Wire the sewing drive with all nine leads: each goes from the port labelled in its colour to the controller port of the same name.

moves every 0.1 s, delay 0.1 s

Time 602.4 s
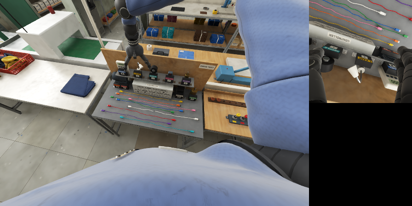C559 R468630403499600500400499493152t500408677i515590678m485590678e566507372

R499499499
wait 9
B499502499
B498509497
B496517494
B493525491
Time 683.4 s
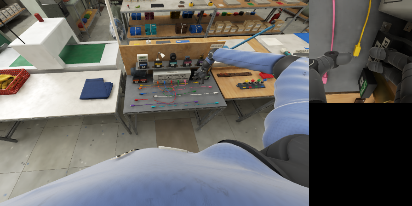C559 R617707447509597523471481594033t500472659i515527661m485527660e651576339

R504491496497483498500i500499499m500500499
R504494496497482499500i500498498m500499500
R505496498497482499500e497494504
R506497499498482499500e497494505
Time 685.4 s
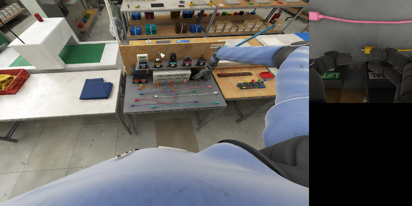C559 R625711448499599513400499498033t500472659i515527660m485527660e646567344

hold
hold
R499506498
R499513498
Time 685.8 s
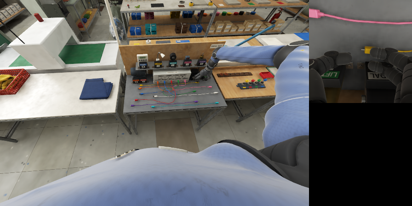C559 R625711448499599513400500496033t500472659i515527660m485527660e646567345

R499513499
R499509499t500504500i500496500m500496500e491507505
R499504497t500502499i500498499m500497499
R499499495t500509496i500493497m500492497
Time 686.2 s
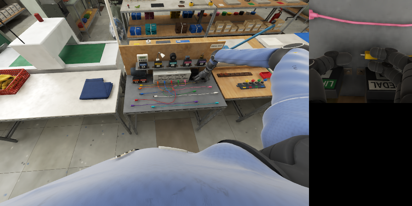C559 R625717448499599513400500496031t500472659i515526660m485526660e643570346

R500499488t500515492i500488494m500488494
R500498483t500515493i500487495m500487495
R501498480t500509497i500491497m500492497
R500498479t500489507i500507505m500508505
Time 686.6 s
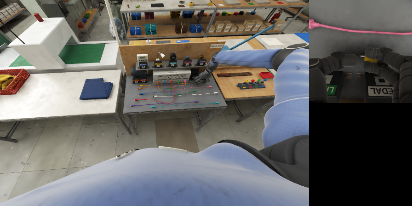C559 R625718444500599513400500496006t500486652i515515655m485514655e647570343

R499498480t500487507
R499498483
R499498489500500500500i500505501
Ri500503501m500503501
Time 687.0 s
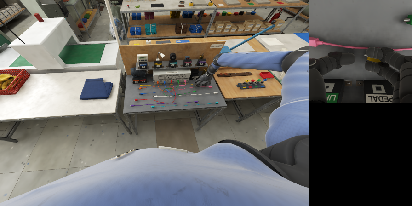C559 R625717436500599514400500496021t500477658i515521660m485520659e653569338

Rm500503501
hold
R499498499t500497500i500504500m500506501
R499491499500501500500t500496500i500505500m500508501
R499484499500504500500i500505500m500508501
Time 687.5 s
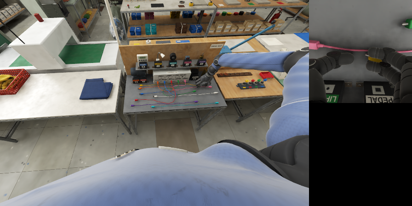C559 R626717435500599514400500496025t500475658i515524660m485523660e654568337

R499485499500510499500i500502500m500503500
R498491499500515499500m500499500e496502504
R496493499500518500500i500499500e495504505
R496493500500519500500e495504504
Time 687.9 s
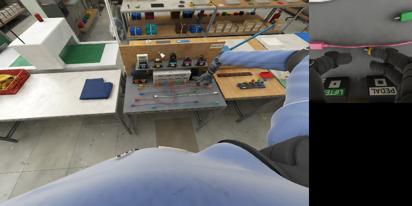C559 R625712435502599514401501511034t500472658i515528660m485529661e655566337

R496493500500519500500e494504505
R496494499499518499500
R496494499499518499500
R496494499500519500500
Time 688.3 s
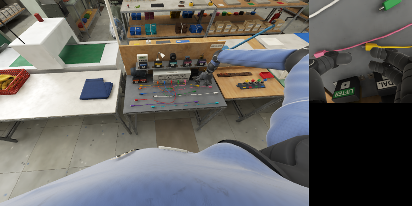C559 R624710435506599512408501539033t500472658i515527660m485528660e653567338

R495495499500519500500
R494495499499518500500
R494495499499518500500
R494496500500519499500
